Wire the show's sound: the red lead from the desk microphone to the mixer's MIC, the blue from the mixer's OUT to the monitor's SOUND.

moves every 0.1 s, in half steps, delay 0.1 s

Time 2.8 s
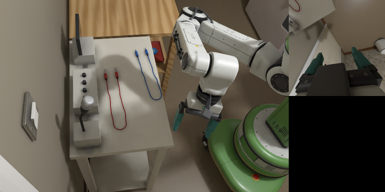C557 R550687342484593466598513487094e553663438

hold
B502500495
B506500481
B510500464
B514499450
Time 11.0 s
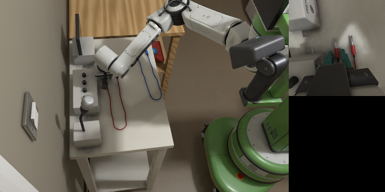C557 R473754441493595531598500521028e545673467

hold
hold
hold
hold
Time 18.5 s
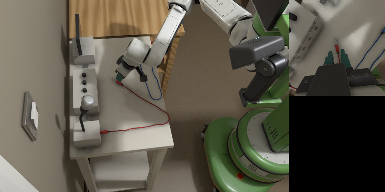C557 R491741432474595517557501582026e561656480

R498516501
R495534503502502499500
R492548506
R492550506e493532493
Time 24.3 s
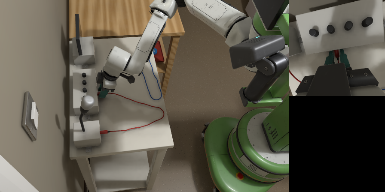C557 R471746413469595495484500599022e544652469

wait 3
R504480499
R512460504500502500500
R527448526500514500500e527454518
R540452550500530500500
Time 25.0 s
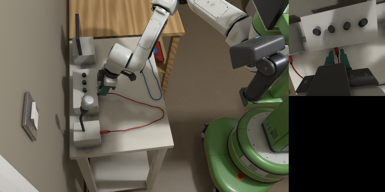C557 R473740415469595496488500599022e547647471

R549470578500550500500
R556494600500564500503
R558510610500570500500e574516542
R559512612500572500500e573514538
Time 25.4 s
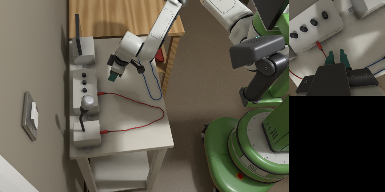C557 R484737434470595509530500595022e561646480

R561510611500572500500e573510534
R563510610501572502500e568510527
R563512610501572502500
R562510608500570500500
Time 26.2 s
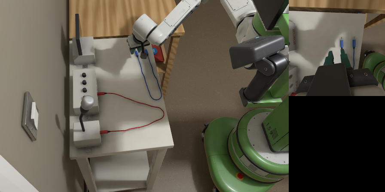C557 R507741475489595530595500532025e585651489

R510500519
R504502507500504500500
R501500502
hold
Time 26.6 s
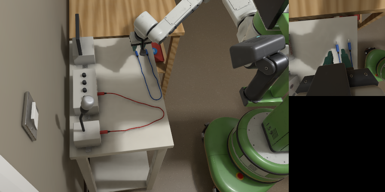C557 R509741478491595531596500527028e586651489

hold
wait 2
R499516503
R499534506
R498546508
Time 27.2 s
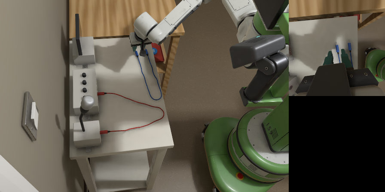C557 R508746479491595531596500527028e586653489

R498550508
R499542506
R501532502e493518497
R500516500
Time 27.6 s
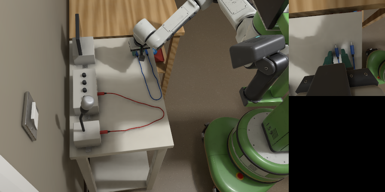C557 R508754480491595531596500527028e585660488

hold
hold
R500498500502500499472
hold
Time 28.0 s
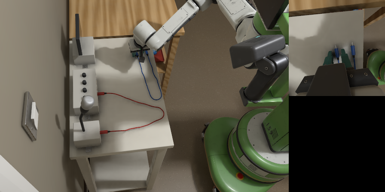C557 R508754480491595531596500527028e585660488

R500500500500500500500
hold
hold
hold
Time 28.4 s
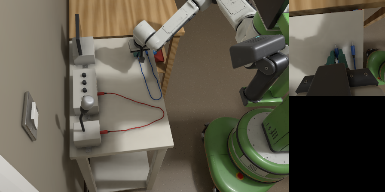C557 R508754480491595531596500527011e585660488

hold
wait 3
R500480500
R498462497500496500500
R489452483500482500500
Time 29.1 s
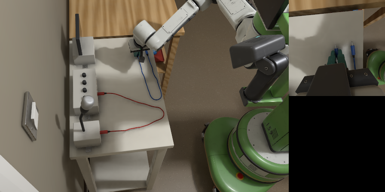C557 R508752480491594531596500527010e585658489

R476454468500466500500e488458501
R465468451500452500500
R459486441500442500500
R456498438500438500500
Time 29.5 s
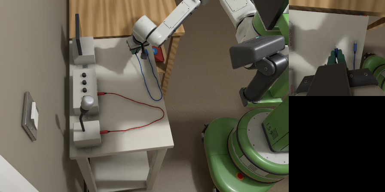C557 R503744472483594528585500552010e582651488

R455500436500438500500e467488493
R457500435500438500500e462482489
R459500434500436500500
R459502434497436499500
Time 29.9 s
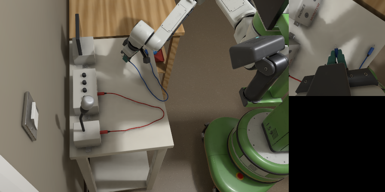C557 R493744458473594518554500584010e574649486

R458502437497438499500
R458500437500438500500e455480482
R458500437500438500500e450476478
R454502442500446500500e444480473
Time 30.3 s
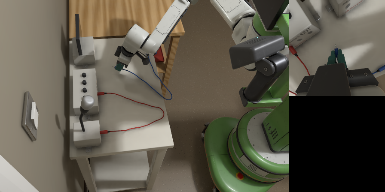C557 R485745445468595504510500599010e565645482

R448506450500458500500e442488471
R453506469500476500500e452498474
R464506485e470502484
R481504496
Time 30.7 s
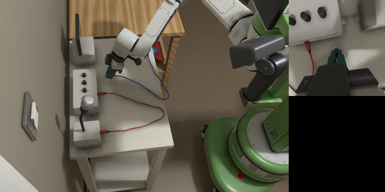C557 R475746436468595495485500599010e555644476

hold
hold
hold
hold
R493498500
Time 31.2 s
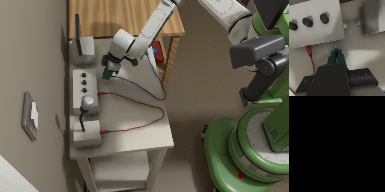C557 R473746436468595495485500599010e554645476

R484498498
R482500498
R483500497
R482500498
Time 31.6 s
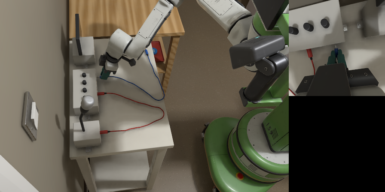C557 R470746435468595495485500599010e552645475

R480498499
R476498497
R476498497
R477498498
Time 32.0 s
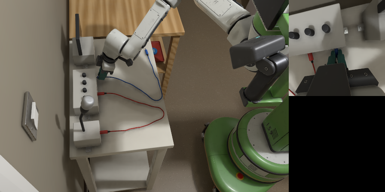C557 R467746435470595495485500599010e549645473

R486498500
R496496501
R501496502
R503498501
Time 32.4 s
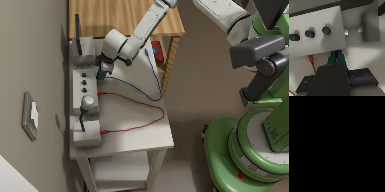C557 R467746435469595495485500599010e549646473

R503498501
hold
hold
R503498501500500500510
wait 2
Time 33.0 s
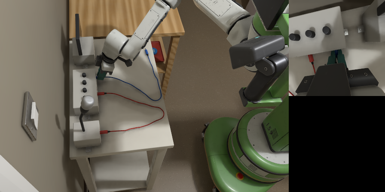C557 R467746435468595495485500599010e550646473

hold
hold
hold
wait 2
R506480501e502476499
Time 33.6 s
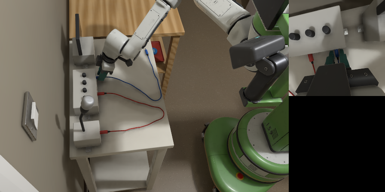C557 R467746435468595495485500599020e550646473

R512460504500502500500
R531448518500514500500
R550450536500530500500
R569470557500548500500
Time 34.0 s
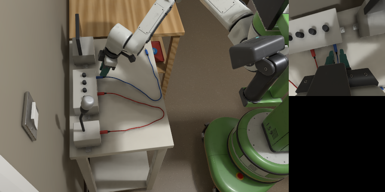C557 R473737439468595499496500600020e557638477

R580496570500562500503e572504536
R587510577500570500500e578516537
R588512579500572500505e577520533
R588512579501572502500e576522529
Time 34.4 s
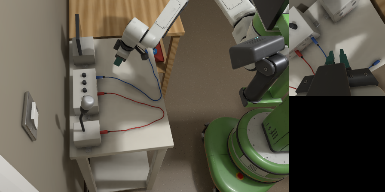C557 R493738456471595516548500588025e573640485

R588512579501572502500e572522522
R590510577501572502500e573516519
R588512576500570500500e570514516
R580510567500564500500e560512511
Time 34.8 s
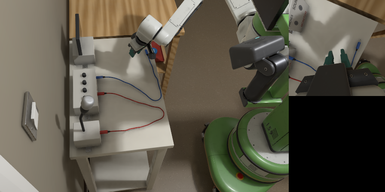C557 R509740471480594527582500557025e588644489

R569508557502556499503e548512507
R552506542502540499500e537508505
R535504527500526500500e526504502
R517500515500514500500
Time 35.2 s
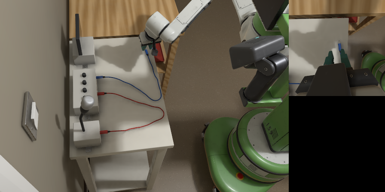C557 R520741480490594532596500529026e597646490

hold
R500500500
hold
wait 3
R498516504
